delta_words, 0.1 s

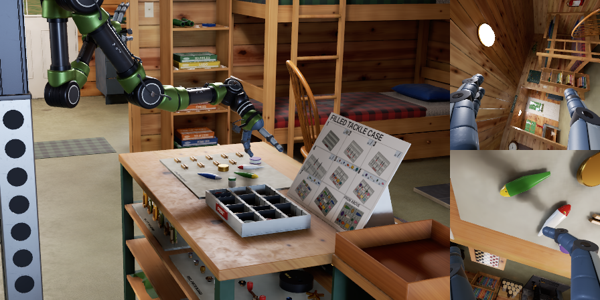R 131 635 2324, 27 96 2, -66 17 73, 126, tips 0 -104 126, 12 36 146, -12 74 147. L -407 240 2921, 35 -29 89, 10 96 27, 126, tips 0 75 145, 12 -74 147, -12 -74 147. Base. Camera 718, 0 26 97, 100 -1 0

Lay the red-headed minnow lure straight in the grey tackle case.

R right 1 down 21 ccw 1t500501500i500500500m500500500 L right 0 tipaway 0i500500500m500500500 B500500500
